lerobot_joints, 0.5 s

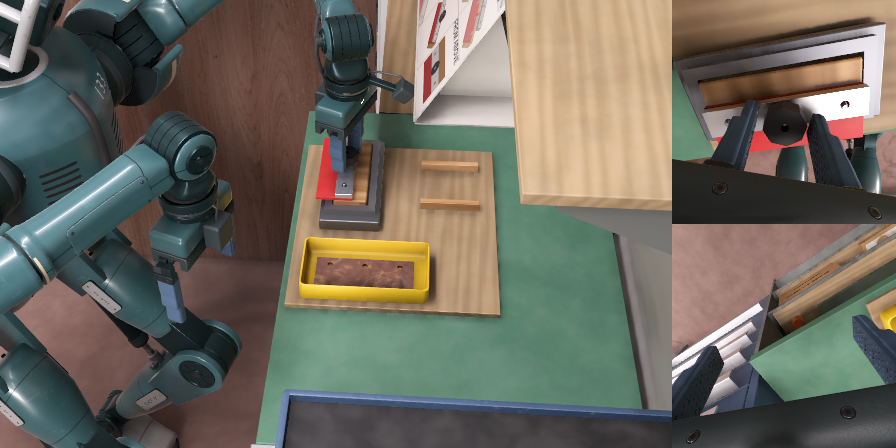R joints 121 39 -94 107 -62 98 -111, 392 -141 162, 0 0 -100, 0 100 0, 110. L joints 125 52 -115 110 -69 86 50, 418 235 77, 0 -1 -100, -5 -100 1, 42. Torso joints 253. Base. Camera 895 -820 1049, -31 65 -69, 91 41 -2
{"right_j1.pos": 121.0, "right_j2.pos": 39.3, "right_j3.pos": -93.8, "right_j4.pos": 106.6, "right_j5.pos": -62.3, "right_j6.pos": 98.3, "right_j7.pos": -111.5, "right_grip.pos": 100, "left_j1.pos": 125.1, "left_j2.pos": 52.3, "left_j3.pos": -115.4, "left_j4.pos": 110.4, "left_j5.pos": -69.2, "left_j6.pos": 86.0, "left_j7.pos": 49.5, "left_grip.pos": 38, "t1.pos": 253.2, "forward.pos": 0.0, "left.pos": 0.0, "turn_left.pos": 0.0}

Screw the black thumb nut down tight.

{"right_j1.pos": 121.0, "right_j2.pos": 39.3, "right_j3.pos": -93.8, "right_j4.pos": 106.6, "right_j5.pos": -62.3, "right_j6.pos": 98.3, "right_j7.pos": -111.5, "right_grip.pos": 100, "left_j1.pos": 129.2, "left_j2.pos": 50.8, "left_j3.pos": -120.8, "left_j4.pos": 110.3, "left_j5.pos": -67.0, "left_j6.pos": 83.3, "left_j7.pos": 108.6, "left_grip.pos": 2, "t1.pos": 253.0, "forward.pos": -0.1, "left.pos": 0.1, "turn_left.pos": 0.0}
